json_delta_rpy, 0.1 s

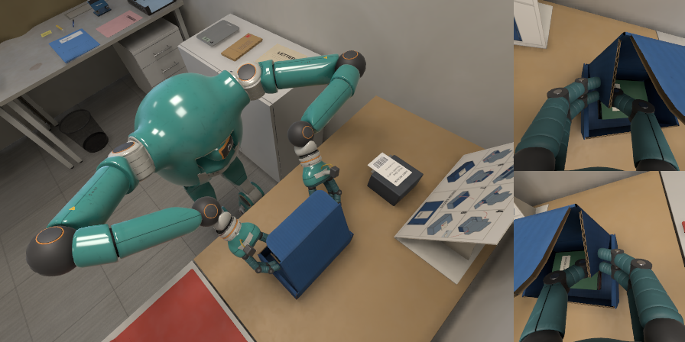R 552 -119 942, 70 22 -68, 7 -97 -25, 0, tips 0 -10 145, 12 5 144, -12 6 145. L 556 96 939, 70 -24 -68, -10 -96 24, 0, tips 0 9 145, 12 -5 145, -12 -6 145. Base. Camera 727 -208 1678, -48 28 -83, 67 73 -14

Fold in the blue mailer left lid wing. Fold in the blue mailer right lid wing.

{"right": {"position": {"x": -4.0, "y": 0.0, "z": -6.4}, "rotation": {"roll": 1.2, "pitch": -4.2, "yaw": 1.3}}, "left": {"position": {"x": -4.2, "y": -0.1, "z": -6.7}, "rotation": {"roll": -1.1, "pitch": -4.1, "yaw": -1.3}}}
